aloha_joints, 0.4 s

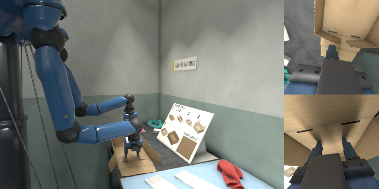R joints -12 3 88 28 -82 107, 459 -31 21, 6 49 -87, -99 12 -1, 60. L joints -8 13 94 1 -103 -90, 525 155 97, 7 -2 -100, -99 13 -8, 0. Torso joints 742. Base. Camera 155 -943 462, 38 92 -10, 93 -38 -1
[-0.131, 0.230, 1.639, 0.010, -1.793, -1.568, 0.00, -0.201, 0.051, 1.539, 0.493, -1.426, 1.862, 0.64, 0.742, 0.000, 0.000, 0.000]

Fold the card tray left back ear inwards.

[-0.178, 0.199, 1.680, 0.148, -1.838, -1.484, 0.39, -0.238, 0.042, 1.738, 0.331, -1.620, 1.766, 0.21, 0.742, 0.000, 0.000, 0.000]
